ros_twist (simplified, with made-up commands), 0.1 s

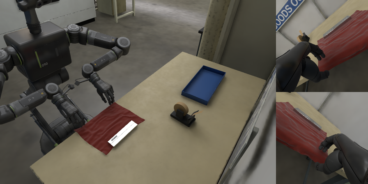R 448 -113 820, 37 0 -93, 93 0 37, 39, tips 15 20 124, 24 74 125, 7 75 125, -10 40 66, -21 39 60. L 449 99 822, 37 0 -93, -93 0 -37, 39, tips 15 -20 124, 24 -74 125, 6 -74 125, -10 -40 66, -21 -39 60. Base. Camera 1103 -429 1592, -48 60 -64, 78 63 0

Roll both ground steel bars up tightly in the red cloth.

right_twist: {linear: {x: -0.002, y: 0.000, z: -0.047}, angular: {x: 0.05, y: -0.94, z: 0.08}}
right_gripper: {position: 0.040}
right_thumb: {thumb_x: 0.000, thumb_y: 0.000, thumb_z: 0.000}
right_index: {index_x: 0.000, index_y: 0.000, index_z: 0.000}
right_middle: {middle_x: 0.000, middle_y: 0.000, middle_z: 0.000}
right_ring: {ring_x: 0.000, ring_y: 0.000, ring_z: 0.000}
right_little: {little_x: 0.000, little_y: 0.000, little_z: 0.000}
left_twist: {linear: {x: 0.002, y: 0.002, z: -0.045}, angular: {x: 0.00, y: -0.93, z: 0.00}}
left_gripper: {position: 0.040}
left_thumb: {thumb_x: 0.000, thumb_y: 0.000, thumb_z: 0.000}
left_index: {index_x: 0.000, index_y: 0.000, index_z: 0.000}
left_middle: {middle_x: 0.000, middle_y: 0.000, middle_z: 0.000}
left_ring: {ring_x: 0.000, ring_y: 0.000, ring_z: 0.000}
left_little: {little_x: 0.000, little_y: 0.000, little_z: 0.000}
cmd_vel: {linear: {x: 0.000, y: 0.000}, angular: {z: 0.00}}
